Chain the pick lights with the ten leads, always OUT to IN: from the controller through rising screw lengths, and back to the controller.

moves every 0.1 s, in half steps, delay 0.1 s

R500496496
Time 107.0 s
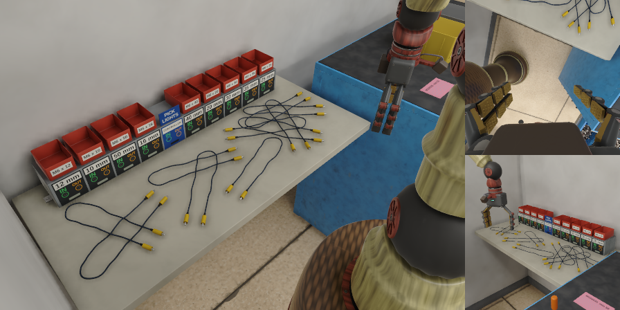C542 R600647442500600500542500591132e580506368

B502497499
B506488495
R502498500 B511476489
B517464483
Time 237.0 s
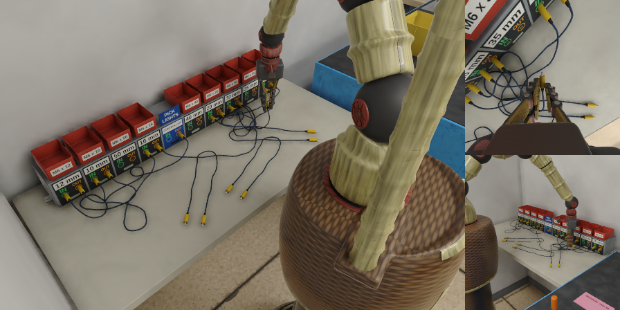C542 R534704542500600499599500513011e551554475

R458512563502418502500
R461520550502442502500
R472518534502464500500
R481510521502480500500
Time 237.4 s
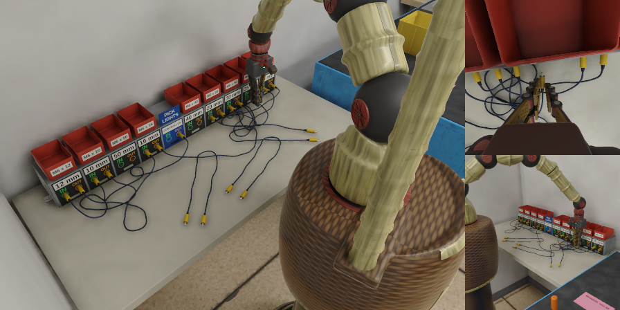C542 R525707555500600499579500562011e546564480

R490502509
hold
R502496496
hold
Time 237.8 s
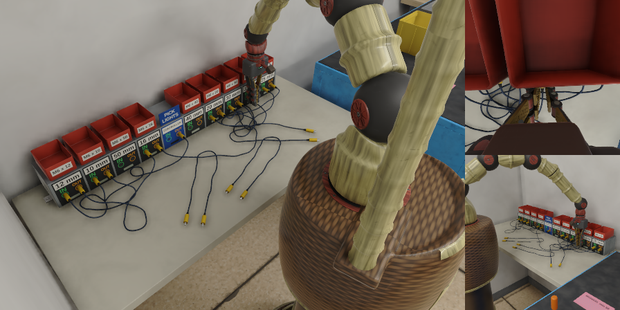C542 R523709557500600500575500566011e545568482

hold
hold
R498492500500496500500
R494488502500492500500
R494490502
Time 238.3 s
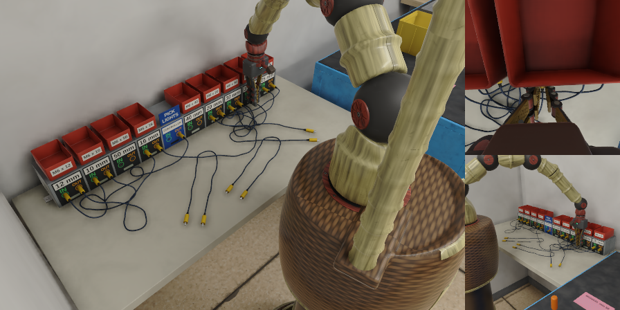C542 R523709557500600500575500567011e545568482

R496494502
R496496502
R494496506
R492494506
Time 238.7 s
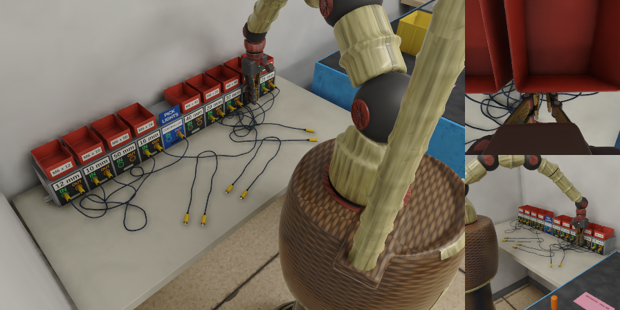C542 R522708559500600500573500568011e544569482

R490492509502500500500
R489490513504500502500
R489490515
R487490517
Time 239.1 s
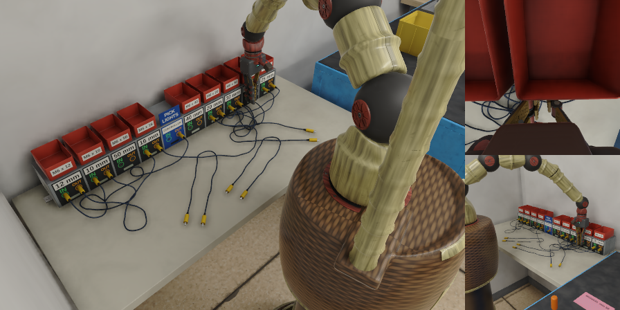C542 R521708559501600499573500568011e543570483

R485490517506500504500
R485488519
R485486517
R487486517506500504500
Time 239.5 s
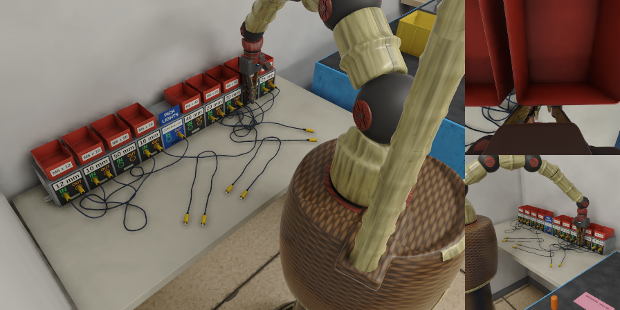C542 R520708560500600499573500568011e543572483

hold
hold
R494490508504500502515
R500494500502500500500
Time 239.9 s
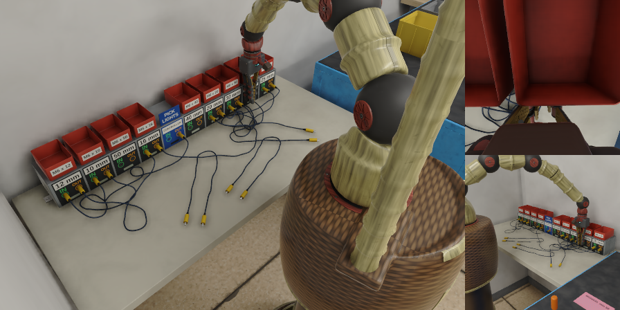C542 R520708560501600499573500568011e543572483

R502494498
hold
hold
R502496496
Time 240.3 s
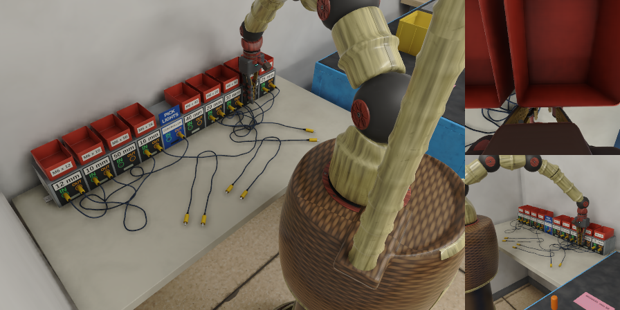C542 R520708561501600499573500568016e543571483

hold
hold
hold
hold
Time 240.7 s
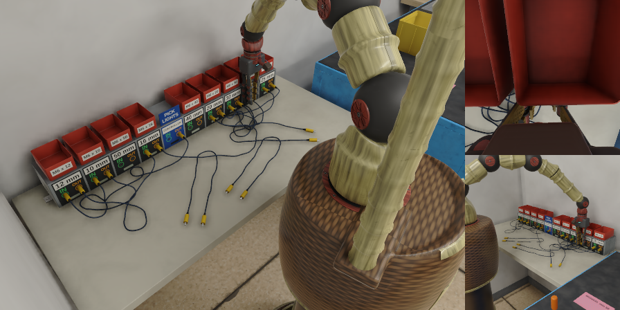C542 R520708560501600500573500568026e543570483

R500496496
hold
hold
hold
R502494496
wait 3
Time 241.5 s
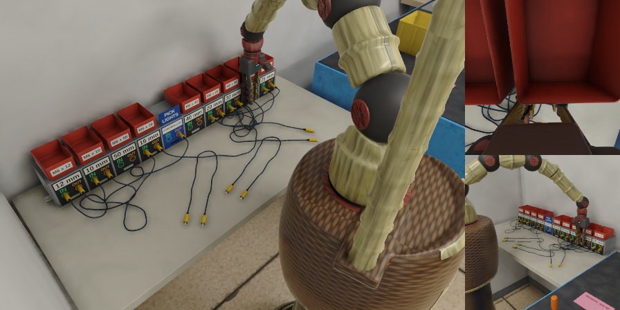C542 R521708560501600500573500568026e543570483

R507476490500502500500
R515458479500508500500
R530454470500528500500
R544468459500554500500
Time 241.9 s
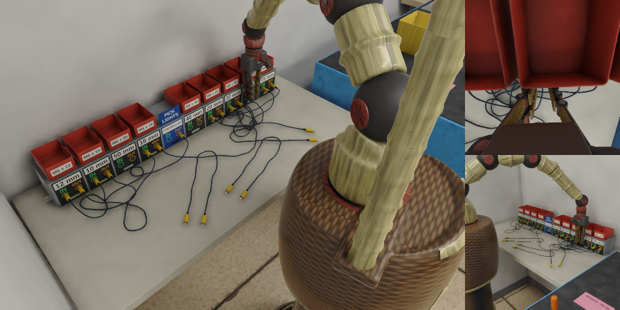C542 R522703558501600500576500565026e544566481

R555484453500580500500
R561494450500598500500
R567502444498608500500
R569502444500610500500
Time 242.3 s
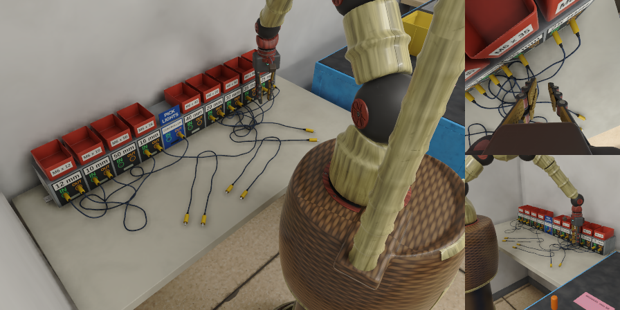C542 R534701549500600500599500511026e550556477

R569502444500612500500
R567502442500612500500
R567502442500612500500
R567500444500610500500
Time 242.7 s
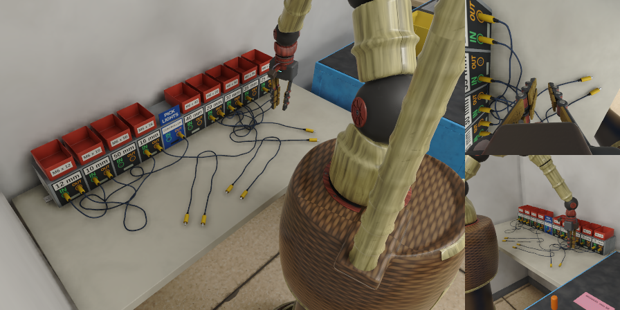C542 R548702537500600500578500437026e558550474

R569502444500610500500
R567502446500610500500
R563502448498602500500
R555500453498592500500
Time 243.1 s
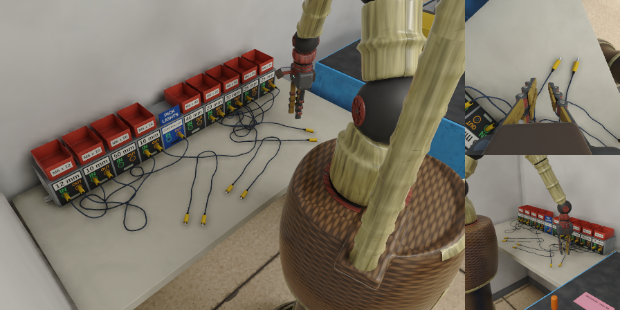C542 R562703527500600501510501401026e565545470

R542500464500570500500
R527500474500546498500
R513498487500522498500
hold
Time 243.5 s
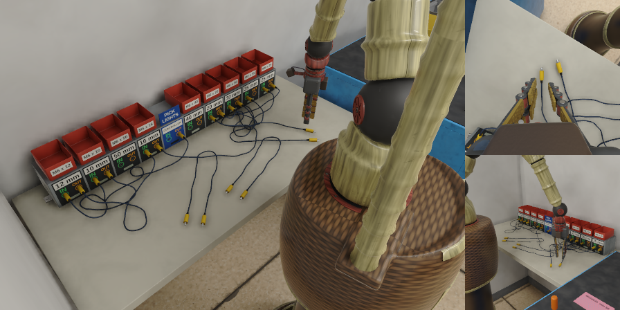C542 R570704520500600500466500406026e571543468

hold
R500496498500500500500
hold
R502504498
R500522500500502498500
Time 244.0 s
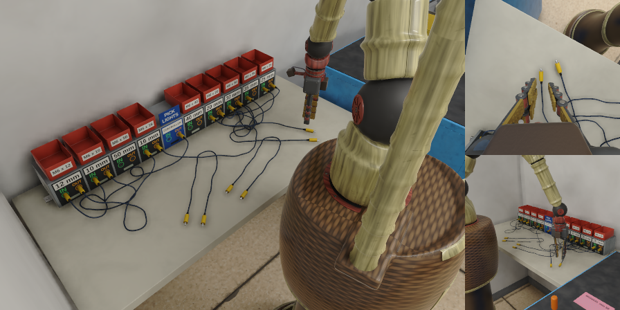C542 R570704520500600500465500406026e571543468

R500542500498504496500
R500554500498504496500
R502550500500502498474
R502536498
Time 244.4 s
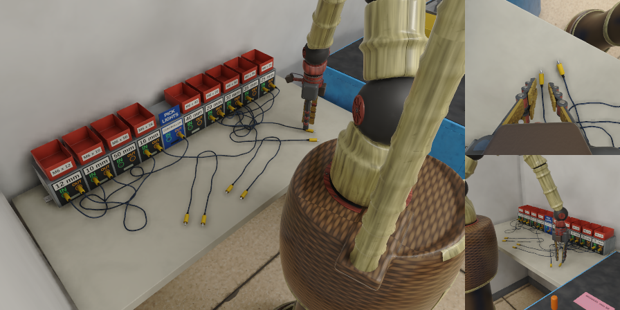C542 R570712521502600499463499407026e570550472

R502518498
hold
hold
hold
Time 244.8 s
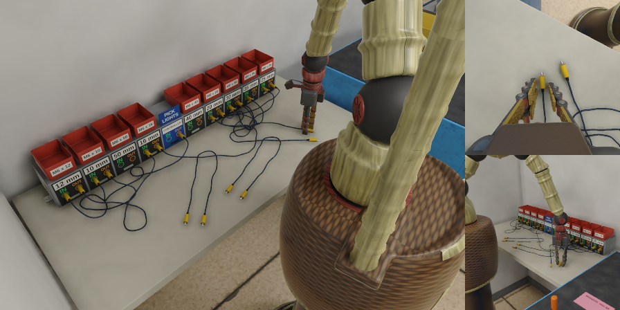C542 R570717521502600499463500407025e570554474

hold
hold
hold
hold
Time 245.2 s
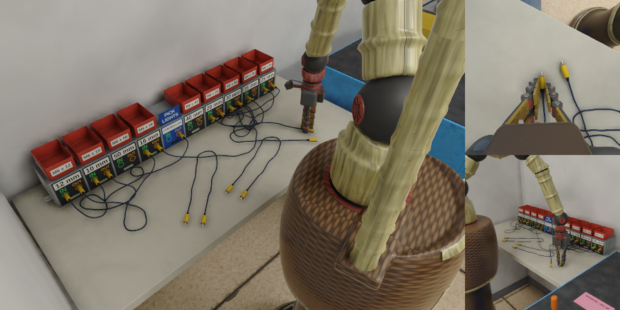C542 R570717521502600499463500407012e570554474

R500480494500490500500
R500460496500480500500
R496434502500464500500
R492426506498450500500
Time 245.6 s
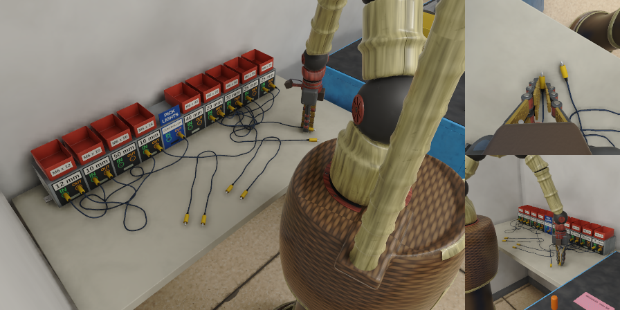C542 R570714521502600500469500405011e570551472

R479442521500432500500
R468468536500418500500
R455488549498406500500
R449496557498398502500
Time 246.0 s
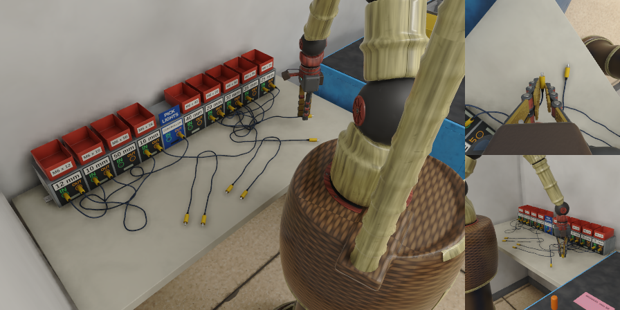C542 R566703525502600501514500401011e568544470

R447500557500394502500
R447498557502392502500
R447494557502392502500
R447496555500392500500
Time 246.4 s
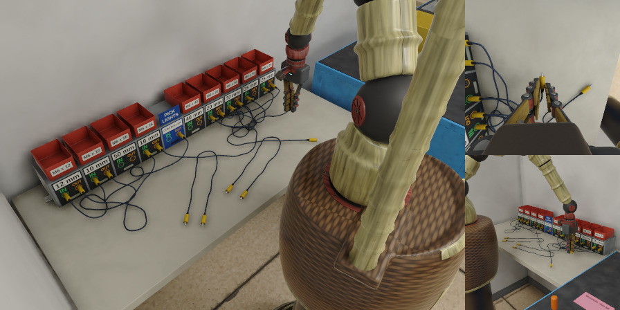C542 R555703538501600501578499437011e562550474

R447498557500392500500
R447500557500394500500
R447500559500396502500
R447504557500404502500
